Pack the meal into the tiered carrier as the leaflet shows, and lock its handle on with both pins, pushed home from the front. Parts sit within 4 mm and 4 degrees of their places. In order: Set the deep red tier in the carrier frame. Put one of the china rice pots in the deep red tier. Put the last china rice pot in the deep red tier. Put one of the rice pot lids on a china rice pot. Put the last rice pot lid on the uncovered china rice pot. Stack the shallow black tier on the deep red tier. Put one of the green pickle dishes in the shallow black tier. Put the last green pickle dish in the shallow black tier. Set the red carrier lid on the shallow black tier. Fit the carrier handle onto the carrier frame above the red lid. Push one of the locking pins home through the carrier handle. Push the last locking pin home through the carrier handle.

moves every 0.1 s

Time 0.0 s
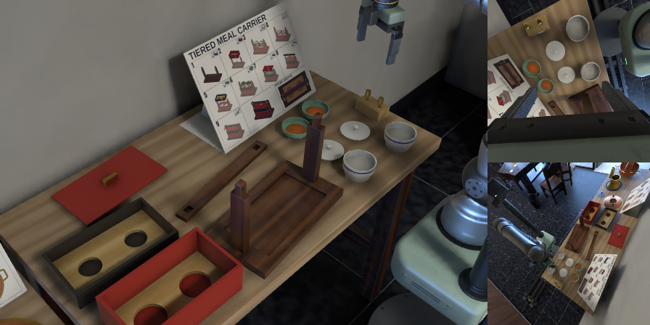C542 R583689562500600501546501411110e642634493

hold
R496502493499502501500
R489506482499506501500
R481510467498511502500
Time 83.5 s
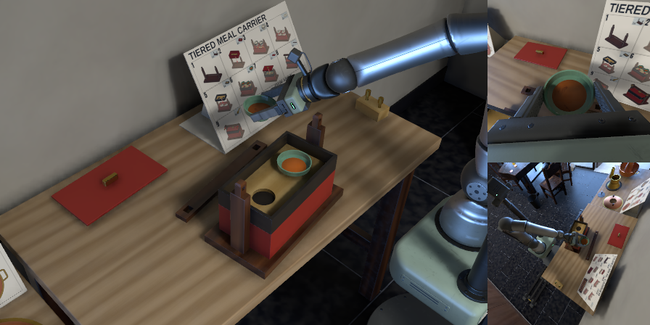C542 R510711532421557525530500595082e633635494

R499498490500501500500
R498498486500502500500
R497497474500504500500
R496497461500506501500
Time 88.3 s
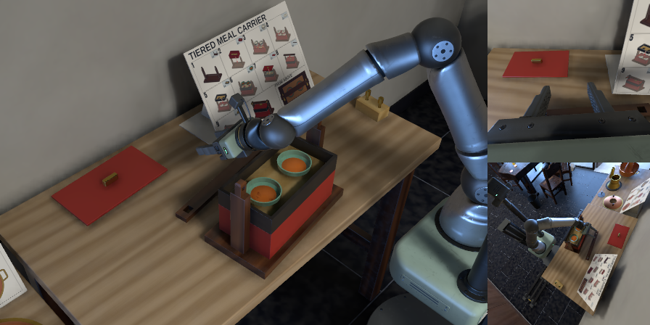C542 R478727518433556549558500581062e596648502

R457521540501504501500
R458525539501504501500
R459529537500504501500
R460532536500503501500
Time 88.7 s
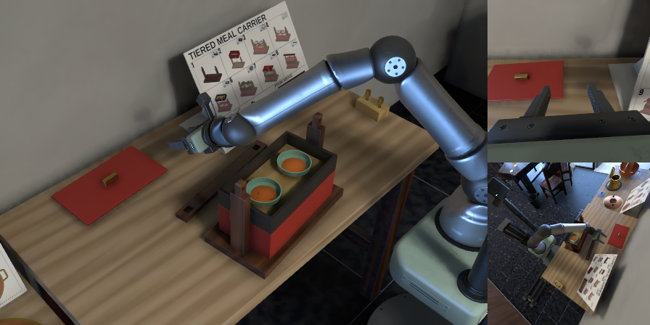C542 R459739535436555553563500577062e579662510

R462535534500502501500
R465535530500502501500
R473528523
R483519515
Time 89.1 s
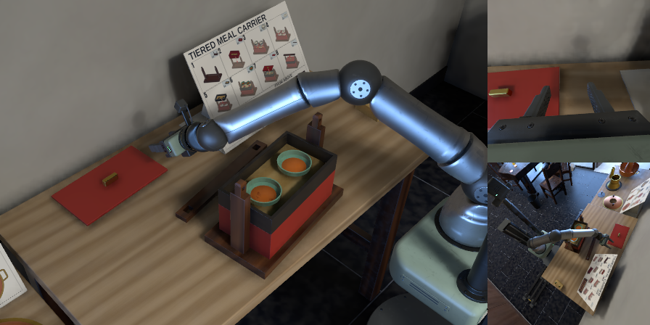C542 R445752547437555555565500576062e565681515

R492509507
hold
hold
hold
hold
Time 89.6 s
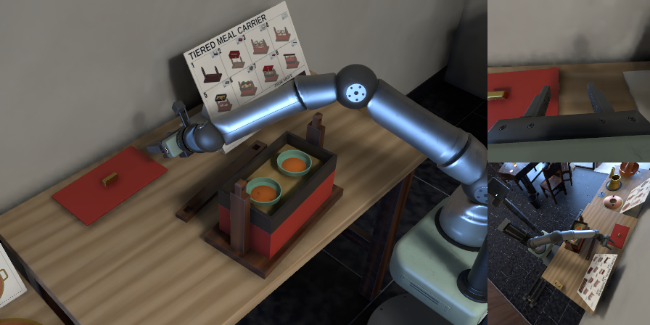C542 R444754548437555554565500576062e564684516

hold
B500504500
B499515500
B499530500
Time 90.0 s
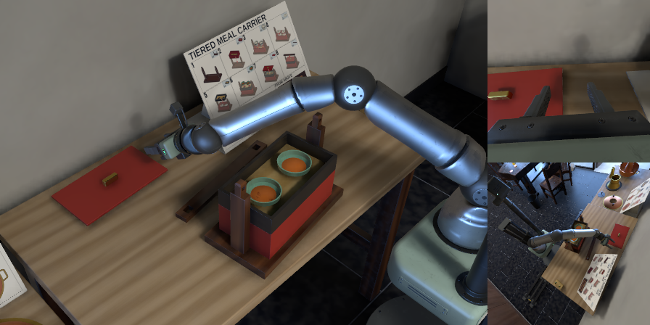C542 R442753545436555554565500576062e562684514

B500544500
B499552500
B498556500
B499554500
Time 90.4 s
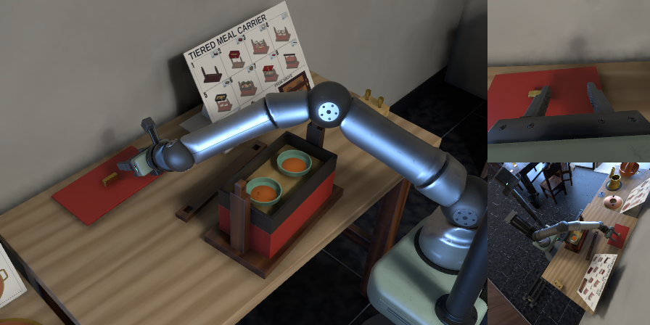C542 R425753528436555554565500576062e547684499

B499547499
B499534499
B500520500
hold
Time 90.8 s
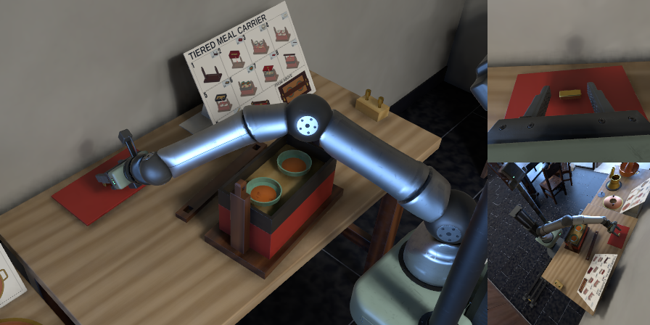C542 R416754519437555555565500576062e535684487

hold
hold
hold
hold
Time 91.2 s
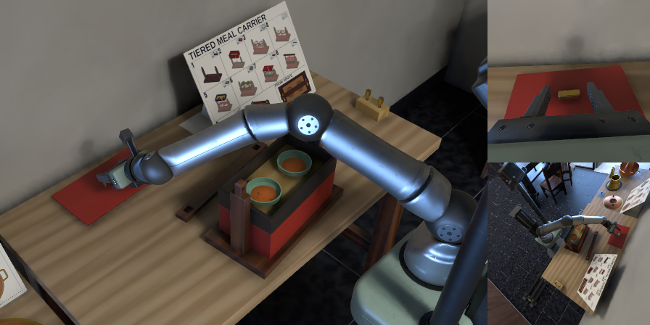C542 R416754520437555555565500576062e536684487

R498506501
R495512503
R494517504
R495518504
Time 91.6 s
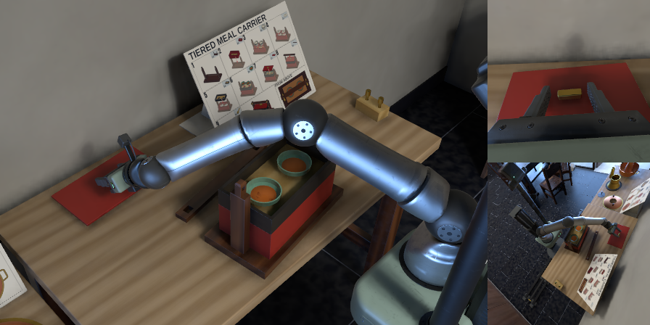C542 R414759521437555554565500576062e534688488

R496514503
R498509502
R499504501
hold
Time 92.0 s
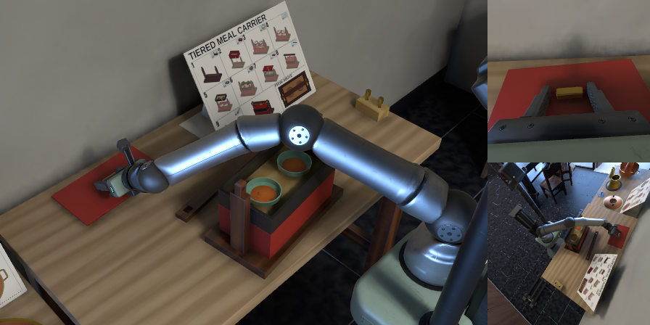C542 R413763522437555554565500576062e532691488

hold
R500500500501500500460
R500500500501500500460
R500500500500500500460
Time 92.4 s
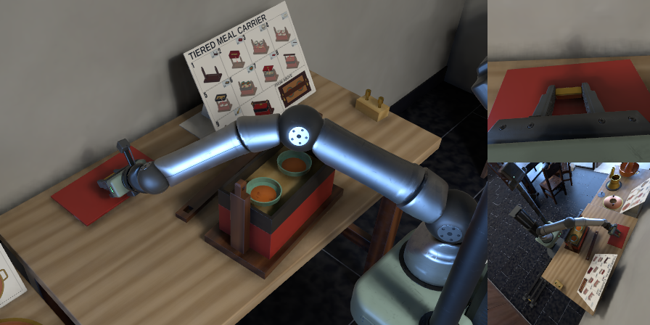C542 R413763522436554555565500576044e532691488

R500500500500500500490
R500500500500500500490
R500500500500500500490
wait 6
R501500501
hold
hold
hold
R501496500
R501491498
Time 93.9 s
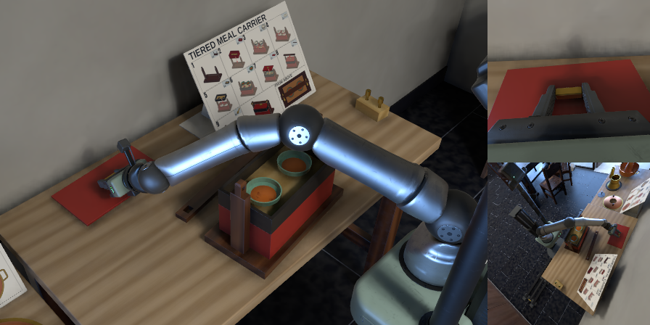C542 R413763522436554555565500576044e532691488

R503483490
R507478481
R511472472500499500500
R512469467
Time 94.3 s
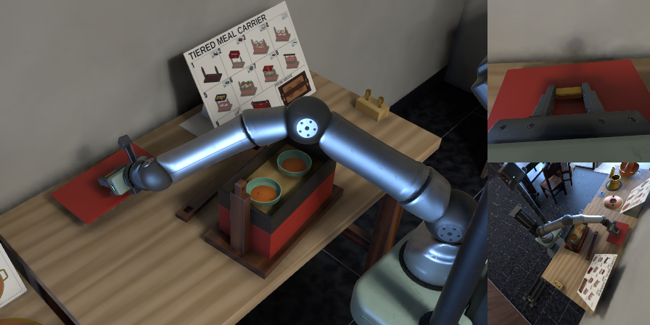C542 R416753514436555554565500576044e536682485

R513468465500499500500
R513468465
R514468465500499500500
R514469464
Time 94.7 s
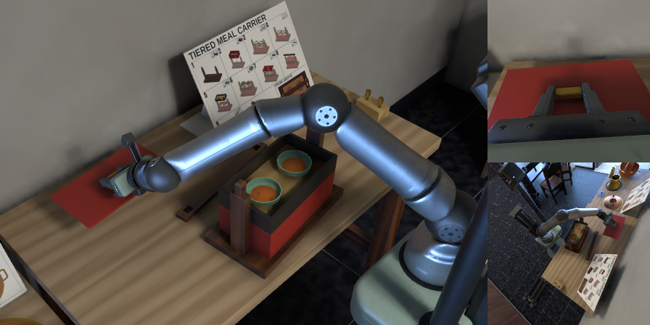C542 R423740499436555554564500577044e542671479

R514470464500499500500
R514470464
R515471464500499500500
R515474465
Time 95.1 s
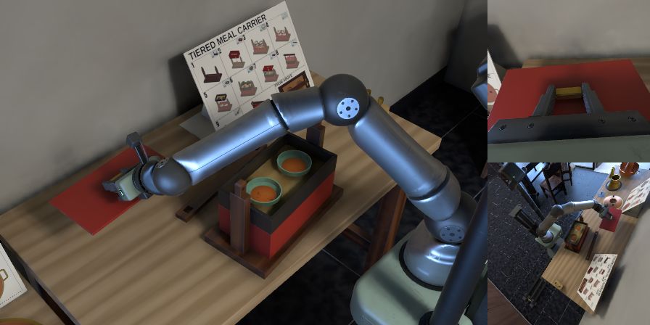C542 R429727483435555553563500578044e549662473

R512481473500499500500
R508488482
R504494492
hold
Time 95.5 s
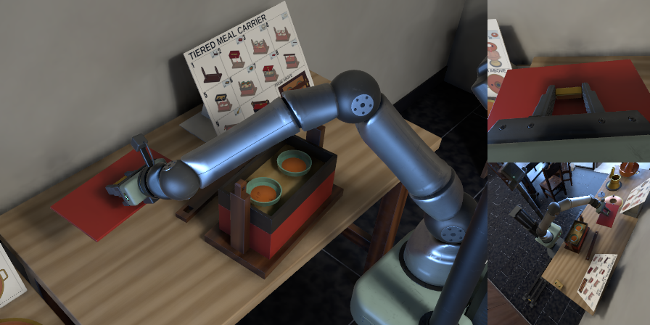C542 R433721475435555552562499578044e553658470

R500499500
R500499500500500501500
hold
hold
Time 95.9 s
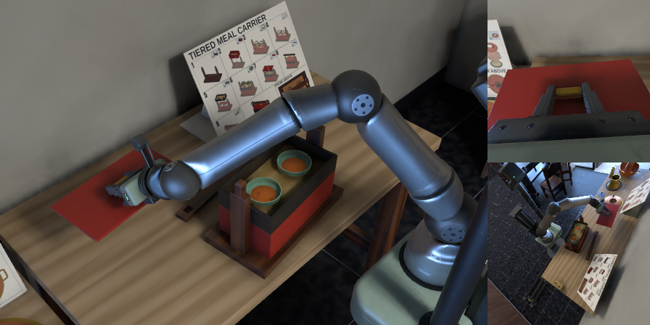C542 R433721475434554552562500578044e553658470

B500499500
B500493500
B500484500
B501473500
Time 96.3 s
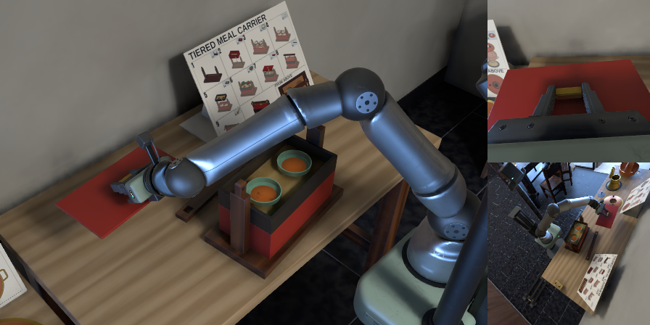C542 R437721478434554552562500578044e555658472

B501462500
B501452500
B501445500
B501440500
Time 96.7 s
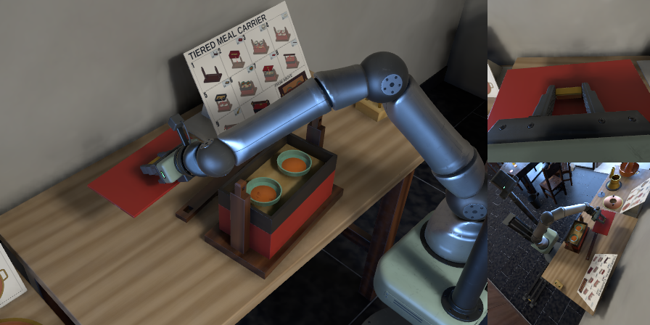C542 R452721494434554552562500578044e569658486

B502437501
B501435501
B501436500
B502439500
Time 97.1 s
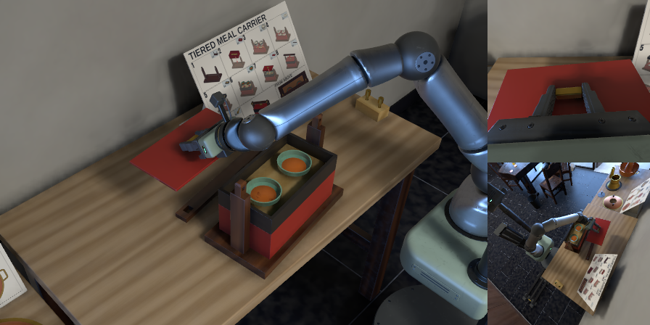C542 R472721514434554552562500579044e589658506

B501443500
B500449500
B501457500
B501467500
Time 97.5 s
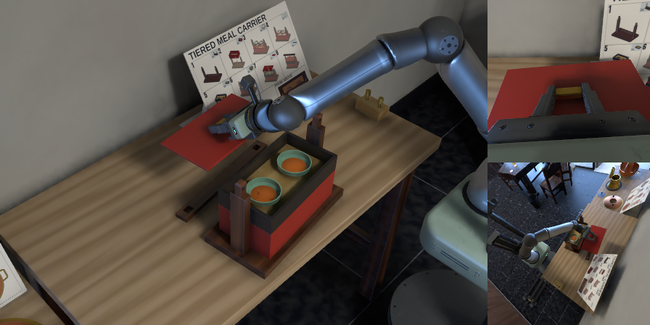C542 R487721529434554552562500579044e605658523

B500478500
B500489500
hold
hold
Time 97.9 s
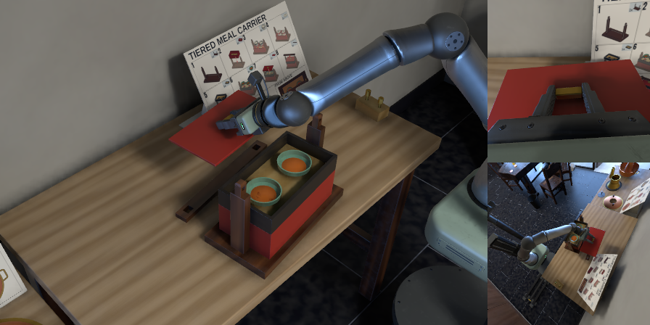C542 R490721532434554552562500579044e610658527

hold
hold
R501499499
R503496493
R507493486
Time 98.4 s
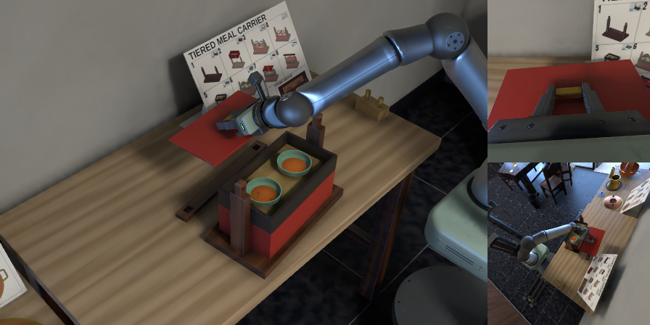C542 R490721531434554552562500579044e610657527

R512492477
R515493471
R516495468
R515499469
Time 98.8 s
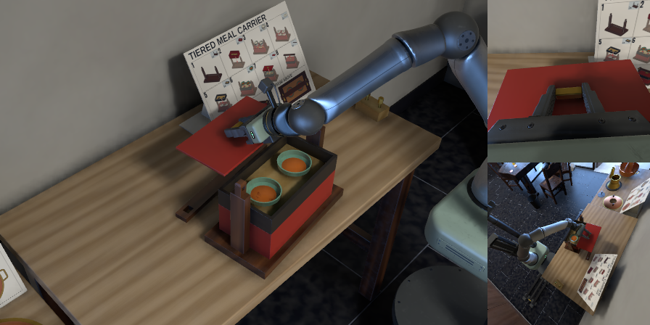C542 R497718519434554552562500579044e613654522

R511501476500499500500
R508501484
R504500493
hold
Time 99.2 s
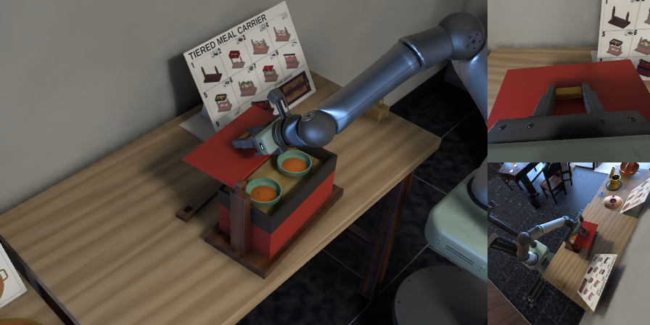C542 R500718512434554551561500579044e615653520

hold
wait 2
R500499499
R499499499
hold
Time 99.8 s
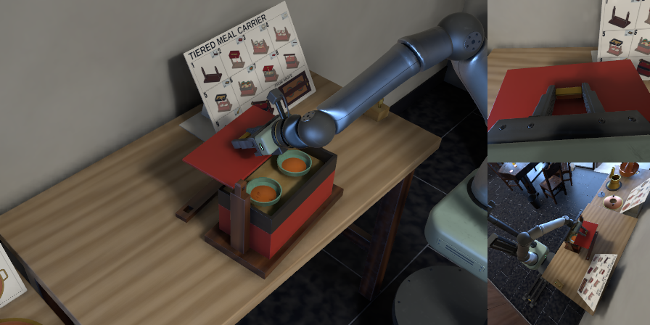C542 R500718511434554551561500579044e614654519

hold
hold
R504499498
R508500495
R517501487
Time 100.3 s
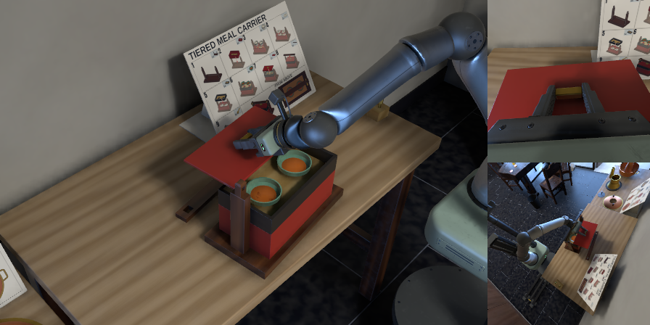C542 R502718510434554551561500579044e615653519

R525502480
R530501476
R530502476
R528503477
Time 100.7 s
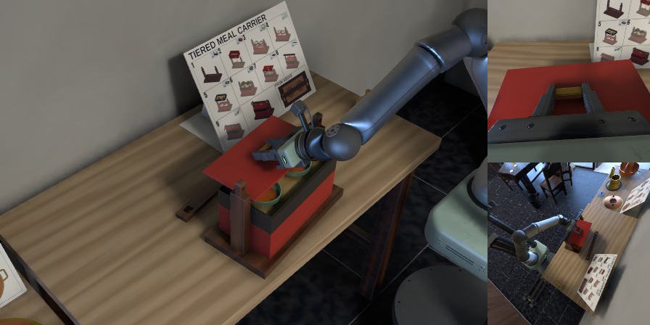C542 R514720501433554551561500579044e621649516

R525504479
R516507487
R507510494
R502510499
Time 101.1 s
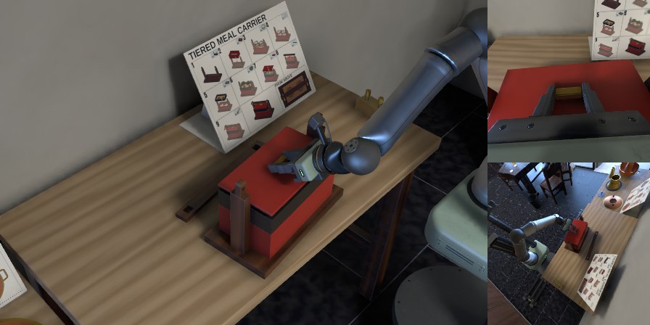C542 R521723495434554551561500579044e623648513

R501506500
R500502500
hold
hold
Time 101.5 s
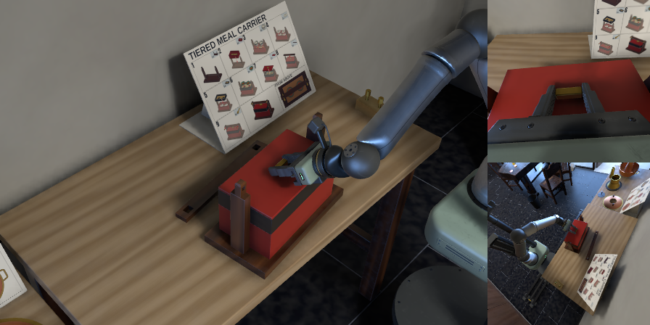C542 R522725495434554551561500579044e623648513

R500500500500500500512
hold
hold
hold
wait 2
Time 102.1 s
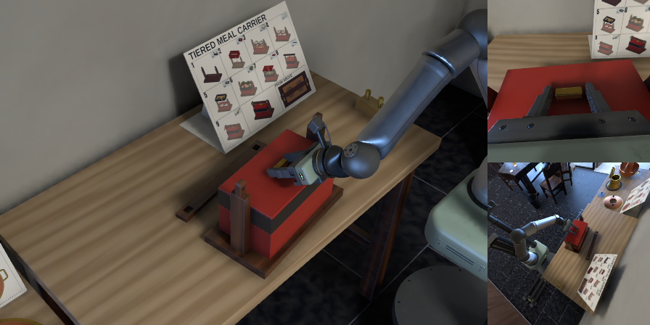C542 R522725495434554552561500579056e623648513

R502494498
R504489497
R504486498500499500500
R500486501500497500500
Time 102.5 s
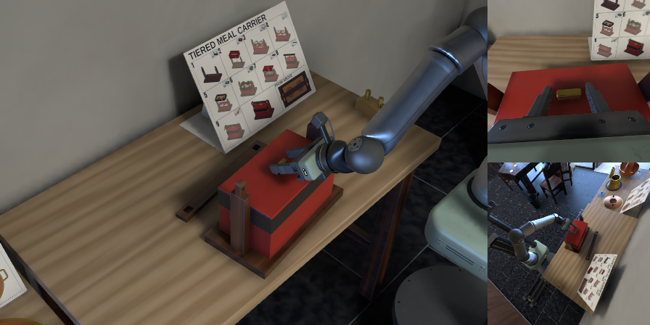C542 R523720494433554551560500580056e625647513

R490486512500492500500
R480488525500487500500
R472490533500482501500
R468494533500478501500
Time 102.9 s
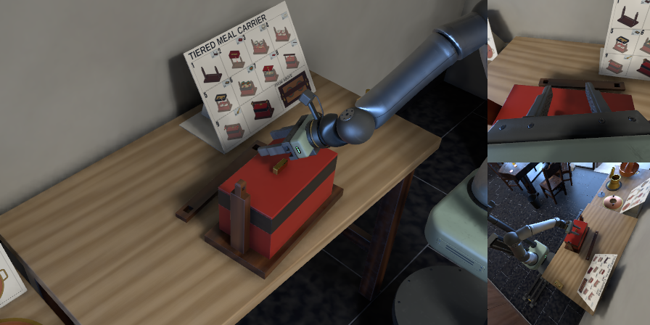C542 R515715503425554538545500589056e630644519

R469499531500476501500
R471503527500475501500
R473508523500474500500
R474512520500473500500
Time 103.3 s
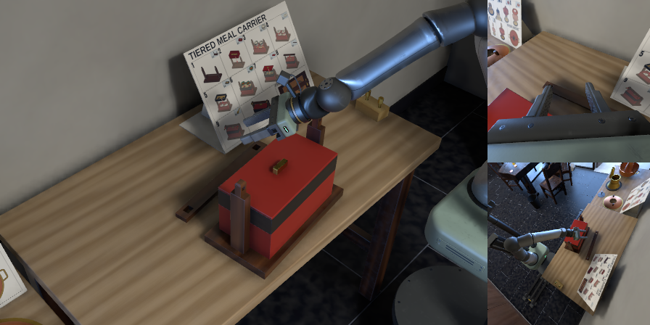C542 R500717516416553504505500600056e630645529

R476516518500472500500
R479521515500472500500
R481526512500471500500e474528542
R483530511499471499500e470533536
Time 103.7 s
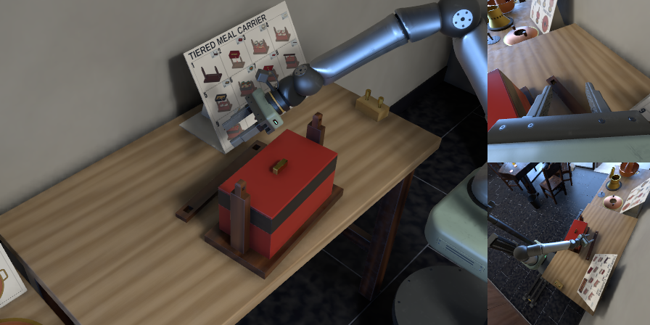C542 R491727522422554469463499593056e620653544

R487537508500471499500
R491543506500472499500
R495549507500473499500
R499552506501475499500
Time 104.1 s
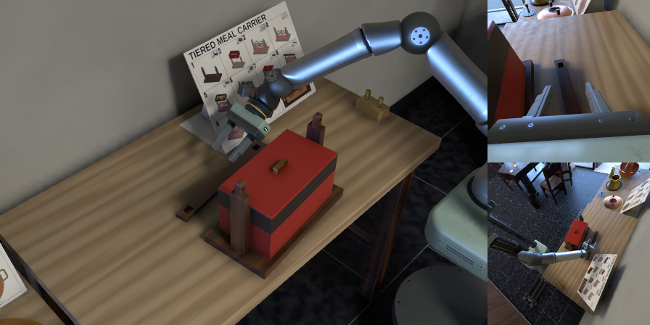C542 R488746525442556440428500570056e605672555

R502543505501482499500
R503528503500489500500
R502514502500495500500
R501505501
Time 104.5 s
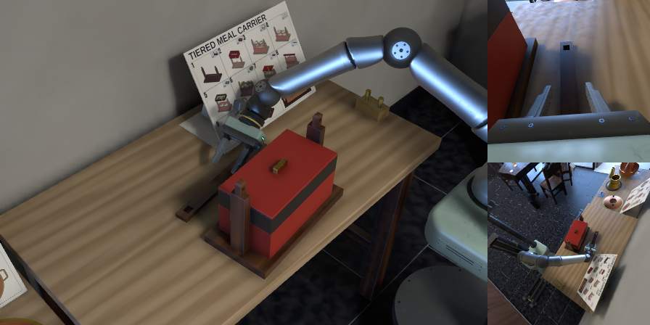C542 R489757526452556433419500558056e598685559

R501500499500500500500
hold
hold
R499505499
R497511497
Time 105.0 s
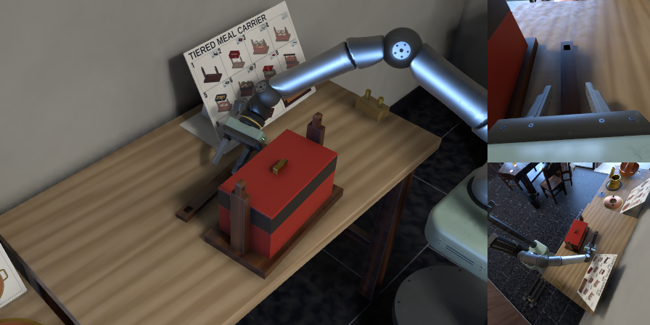C542 R489758526452556433419500558056e598685560

R496515496
R497516496
R498514497
R498509497
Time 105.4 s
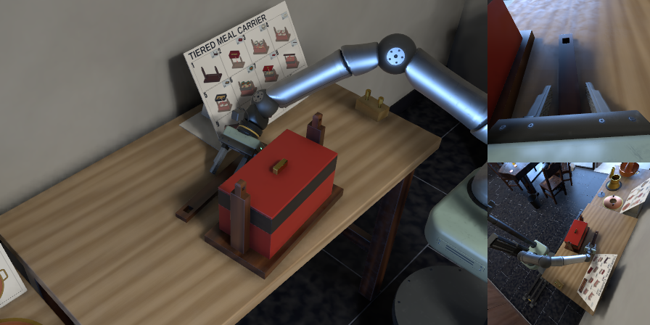C542 R487765525452556433419500558056e596689560

hold
R500501500
R500500501500500500460
R500500501500500500460
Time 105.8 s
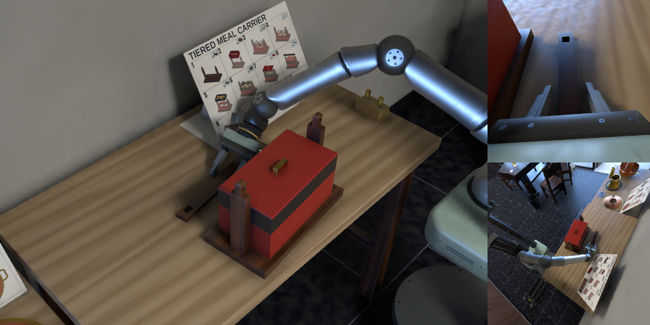C542 R487765524452556433419500558056e595690560

R500500500500500500460
hold
hold
hold
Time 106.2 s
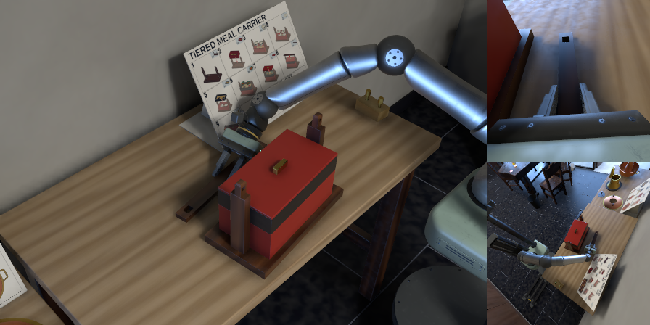C542 R487765524452556433419500558036e595690560

R500501500500500500464
hold
R500500500
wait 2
R500494500
R501484499
R505469495
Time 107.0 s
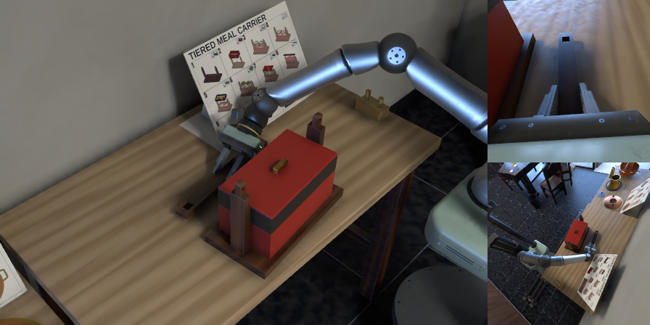C542 R488761524452556433419500558036e596688559

R509456492500501500500
R512450489
R513450487
R514451486
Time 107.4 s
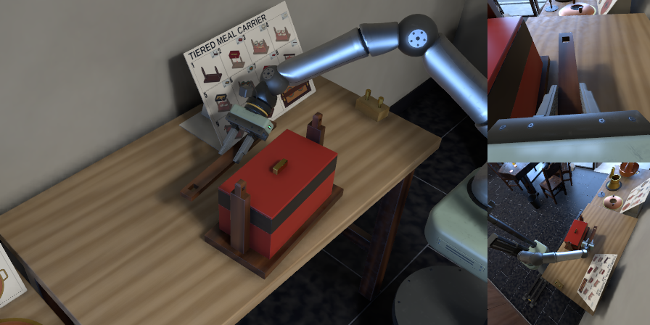C542 R493739519451556433419500559036e604673555

R515451486500500500500
R516451484500501500500
R517453483
R519455481
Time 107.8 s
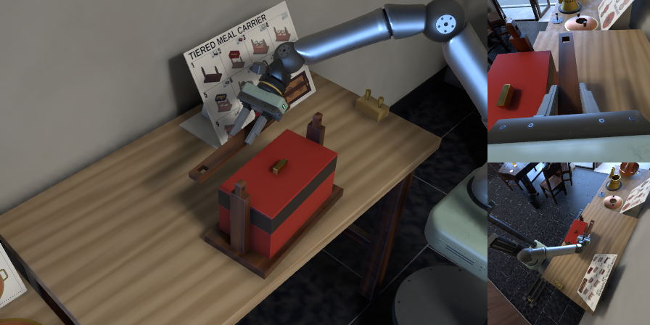C542 R500718512450556434420500560036e614659548

R521457479500501500500
R525460475
R527466472
R529479470
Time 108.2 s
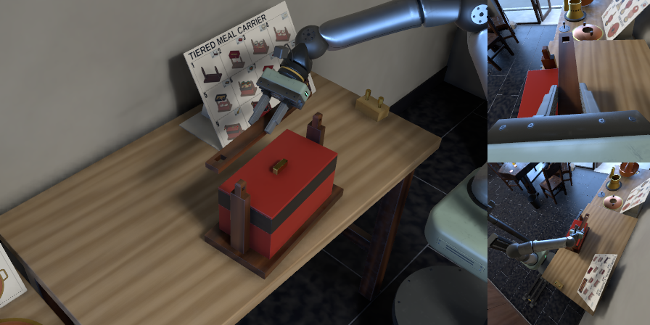C542 R510703502449556435421500561036e628648540

R529491470
R523501477
R515506485500500500500
R507505492
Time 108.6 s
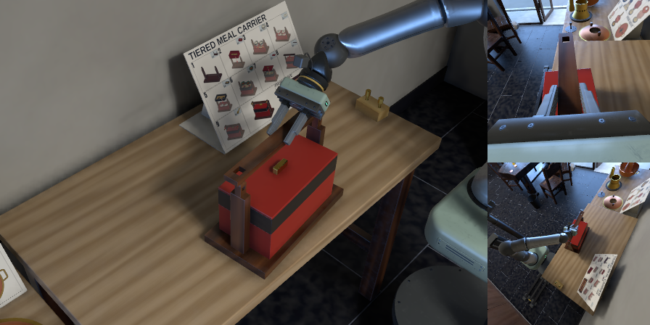C542 R520703492449556435421500561036e636642534

R503501497
hold
hold
R500503500
R500507500
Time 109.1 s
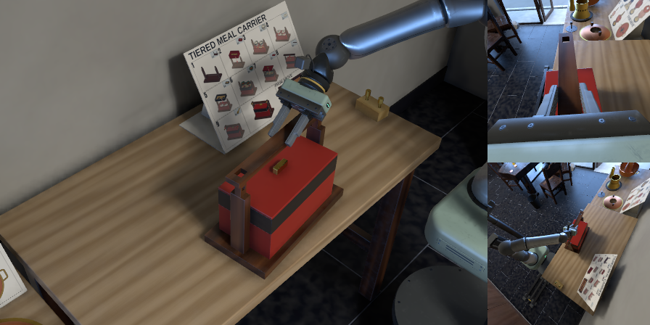C542 R521704491449556435421500561036e637642534

R500511500
R500514500
R500515500
R500514500
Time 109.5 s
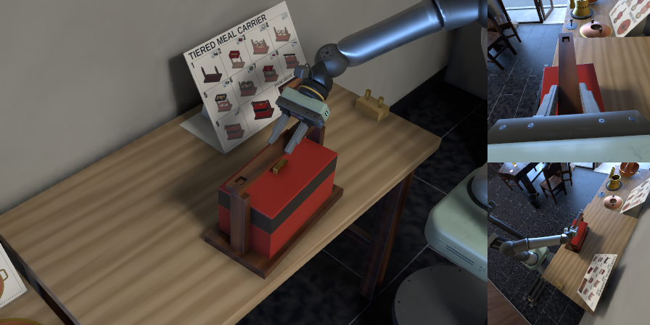C542 R521709491449556435421500561036e635643536

R500513501
R500512501
R500508500
R500504500
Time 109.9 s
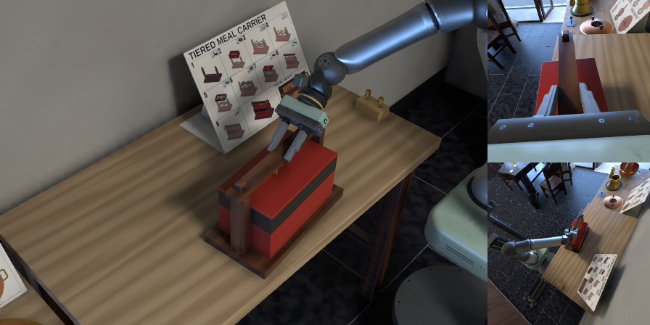C542 R521714491449556434421500561036e633644537

hold
hold
R500500500500501500513
hold
